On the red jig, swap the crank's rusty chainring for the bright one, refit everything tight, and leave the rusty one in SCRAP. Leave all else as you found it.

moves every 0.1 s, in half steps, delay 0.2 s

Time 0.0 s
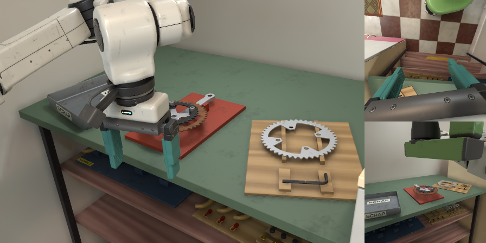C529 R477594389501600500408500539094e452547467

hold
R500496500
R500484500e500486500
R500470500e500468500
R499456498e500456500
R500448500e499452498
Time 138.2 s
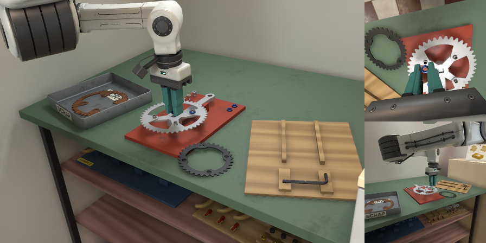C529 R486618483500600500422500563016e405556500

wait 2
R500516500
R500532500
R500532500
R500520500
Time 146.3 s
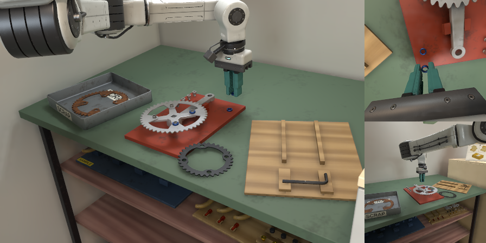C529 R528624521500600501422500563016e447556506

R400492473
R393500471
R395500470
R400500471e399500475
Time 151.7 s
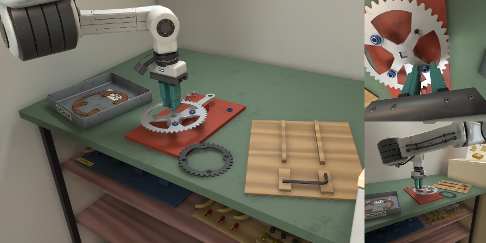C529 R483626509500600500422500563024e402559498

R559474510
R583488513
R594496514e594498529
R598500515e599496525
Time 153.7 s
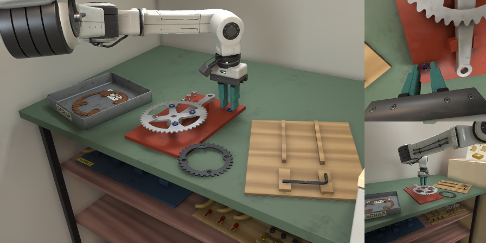C529 R525635516500600500422500563024e443562505

hold
hold
R500500500500500500476
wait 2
R500498500
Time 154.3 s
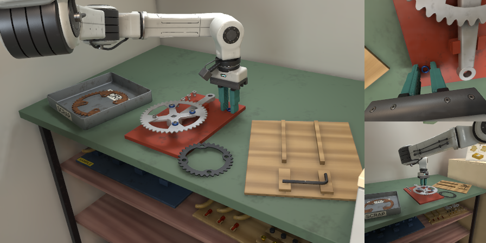C529 R524637516500600500422500563024e444564505

hold
hold
hold
hold
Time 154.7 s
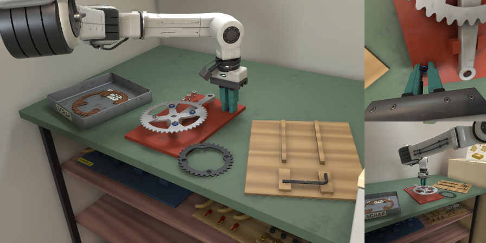C529 R525637516500600500422500563016e444564505

R500480500
R500458500
R498434499e493462510
R493424496e489456512
R472432489e467462510
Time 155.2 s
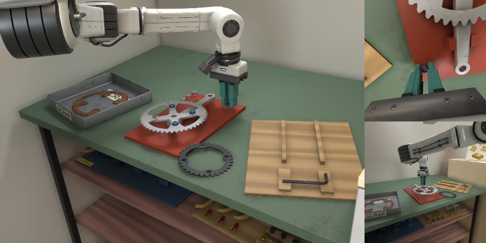C529 R525631515500600500422500563016e443562505

R446454478e443478504
R421478467e422490498
R408492462
R403500460
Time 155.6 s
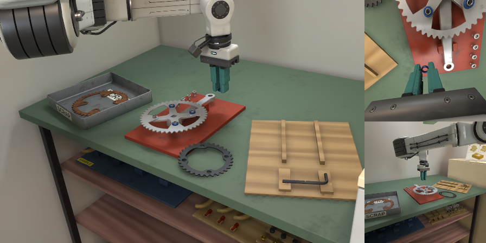C529 R517619512500600501422500563016e436555507

R400500458
R400500458e402500472
R401500460e403494468
R405500461e406494463
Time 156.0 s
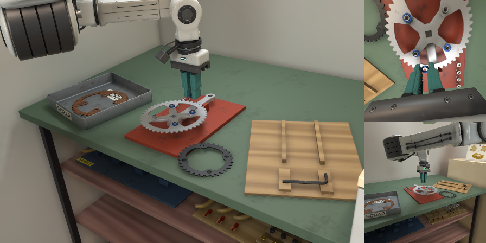C529 R499618505501600501422500563016e416555504

R412502463e411496459
R429500471
R450500479
R474500489
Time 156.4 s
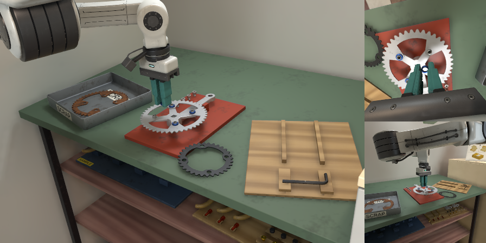C529 R477618496501600501422500563016e396554496

R491500496
hold
hold
hold
R500516500
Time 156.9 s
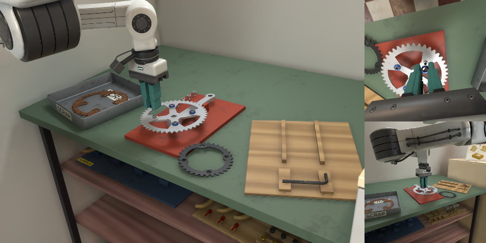C529 R472618494500600500422500563016e389554492

R500530500
R500530500
R500520500
R500514500
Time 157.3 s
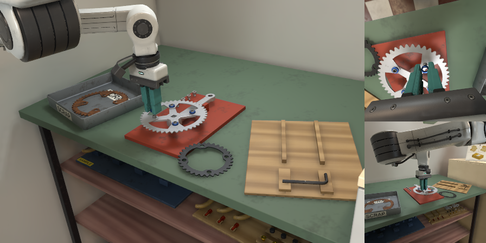C529 R472622494500600500422500563016e389556492

R500510500
hold
R500502500
hold
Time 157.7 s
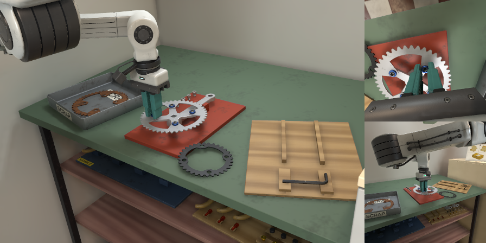C529 R472625495500600500422500563016e389558491

hold
R500498500
R500500500
R500504500
R500506500500500500510
R500504500500500500508
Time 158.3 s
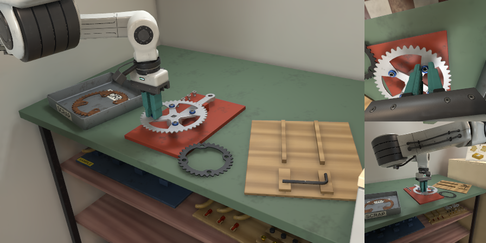C529 R472626495500600500422500563016e389558491

hold
hold
hold
hold
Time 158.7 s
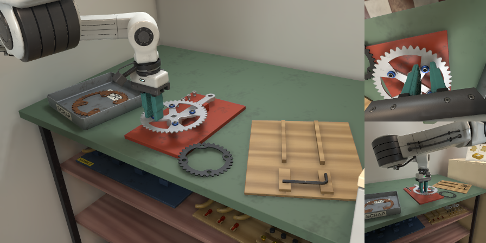C529 R472627495500600500422500563024e390559491

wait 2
R499482498498504501505
R501468498498510501500
R504464491500520500500
R509468481500528500500
R515480466499534502500e522478519
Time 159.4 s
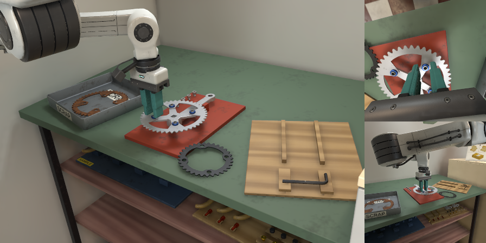C529 R472623494500600500424500565024e390557492

R521492456499536502500e533486521
R525500449499538502500e538496522
R524500447499538502500e540500522
R524500447499536502500e544498522
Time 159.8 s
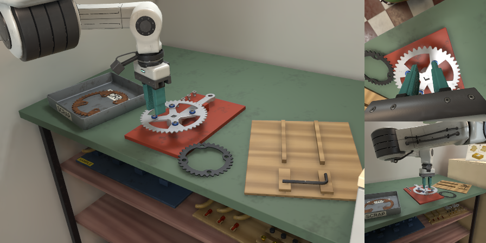C529 R475619488498600499442500581029e394553495

R524500447499536502500
R524500447499536502500
R526498447501538502500
R526498447501538502500
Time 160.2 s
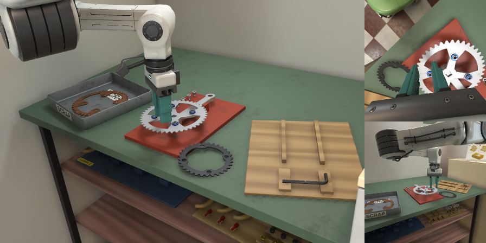C529 R479619478497600499462499593029e403553500

R525500449499536502500
R525500449499536502500
R524500447499536502500
R524500447499536502500
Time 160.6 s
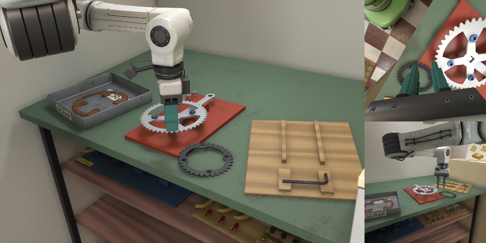C529 R485619467495600501489499599029e416553504

R525500449499538502500
R525498449499538502500
R523502451499536502500e578502502
R518514463501536502500e565502500
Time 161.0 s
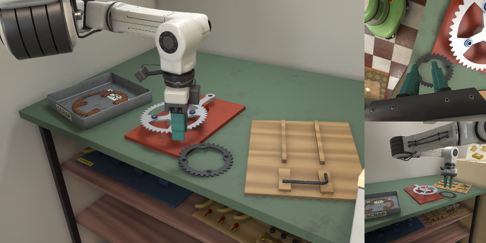C529 R490619455493600502520500598029e431555507

R512530476501536502500e547508497
R505542488501536502500e528512496
R501548498500532500500e513510496
R500540500500526500500e506508498
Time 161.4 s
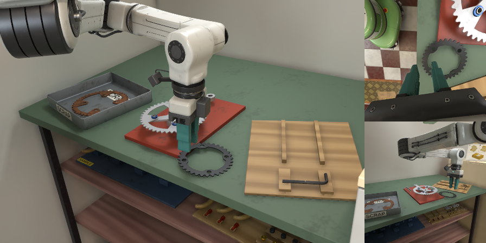C529 R494621447492600504542500591029e445556507

R500528500500518500500
R500514500500510500500
hold
hold
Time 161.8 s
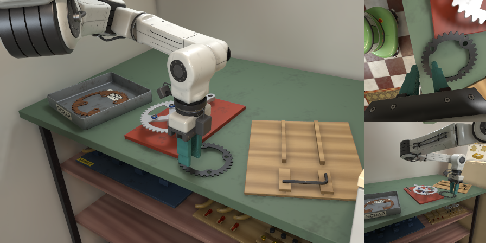C529 R494631446492600506562500579029e447558506

hold
R500518500
R502534499499500502500
R499536498
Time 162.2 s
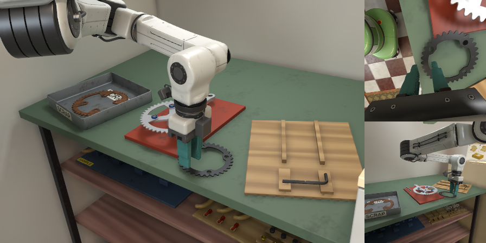C529 R495632447492600506563500578029e447558506

R500526500
R498514501
hold
R500500500
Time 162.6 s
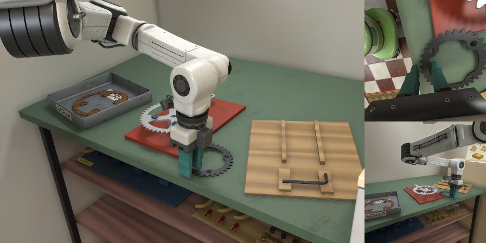C529 R495638446491599505563502578029e447562505

R500500500500500500471
hold
hold
hold
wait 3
